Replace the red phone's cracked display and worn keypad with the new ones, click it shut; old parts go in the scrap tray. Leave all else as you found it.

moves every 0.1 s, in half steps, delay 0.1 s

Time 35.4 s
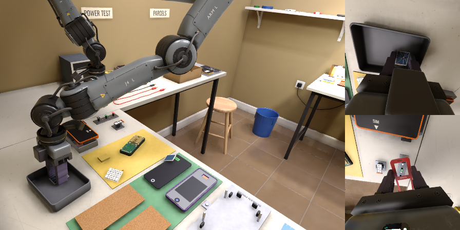C530 R432602449499600500408500540046e382494489 L424621364495600493421500562045e504533399

hold
L500496500
L500492500
L502482498
L506470498
L522456501496496500500
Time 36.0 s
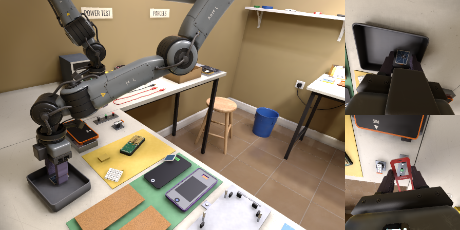C530 R432602449500600500408500540046e382494489 L424619364495600493421500562045e506533400

L546444508494494498500
L571456521492492496500
L589478530488488493500
L598494539486488493500
L598500541488488493500
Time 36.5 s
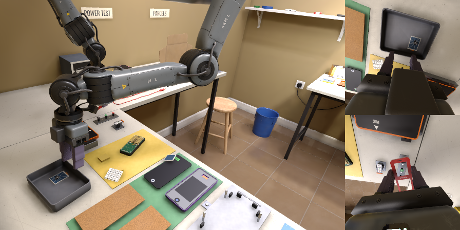C530 R432602449500600500408500540046e382494489 L438608368498599486417506556045e525543404

L598502541488486493500
L598502541486486493500
L600502541488486491500
L598500539488486491500
L596500538488486491500
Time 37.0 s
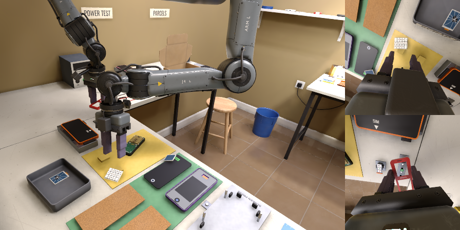C530 R432602449500600500408500540046e382494489 L466608379506596474412517544045e552545400

L598500539488486491500
L598500539488486491500
L596502536490486492500
L587510530492488492500
L571520519492490494500
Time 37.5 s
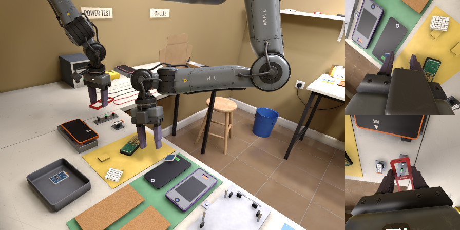C530 R432602449500600500408500540046e382494489 L493607390517592465409528529045e569537388

L546524506494494496500
L522522497
L508514496
L502506498
hold
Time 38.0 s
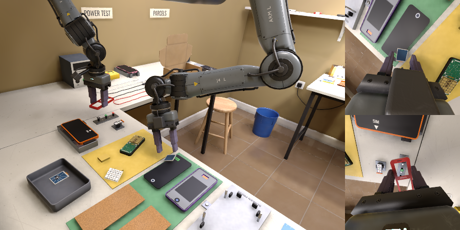C530 R432602449499600500408500540046e382494489 L504613392522590462408532524045e573534385

hold
L502510496
L502518492
L504522490498500500500
L504520490
